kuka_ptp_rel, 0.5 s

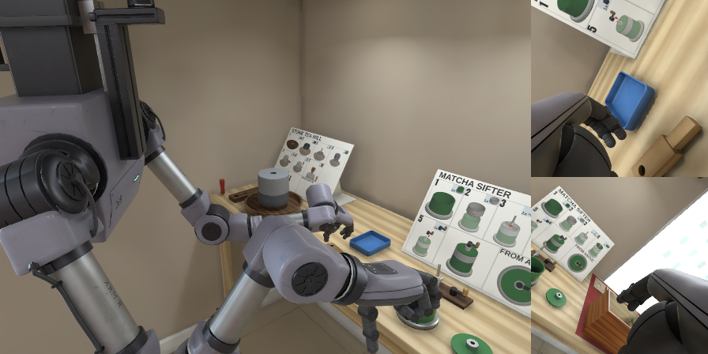R joints 18 13 129 20 -87 -10, 544 -280 288, 39 -4 -92, 87 35 36, 96, tips 15 -11 123, 26 104 125, 5 104 125, -11 40 66, -27 38 60. L joints 28 -4 69 -36 -69 17, 612 331 65, -13 36 -92, -94 -33 0, 52, tips 15 -14 124, 24 -80 125, 5 -80 125, -11 -40 66, -27 -37 59. Torso joints 578. Base. Camera 322 -682 688, 6 93 -36, 100 -7 -3

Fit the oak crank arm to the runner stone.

L: PTP_REL {A1 -0.85, A2 0.28, A3 -6.12, A4 -1.39, A5 5.96, A6 3.98}
L: GRIP(36.0)
L: SET_thumb({thumb_x 0.1, thumb_y -7.6, thumb_z -0.1})
L: SET_index({index_x -0.3, index_y 8.8, index_z -0.1})
L: SET_middle({middle_x 0.0, middle_y 9.4, middle_z -0.1})
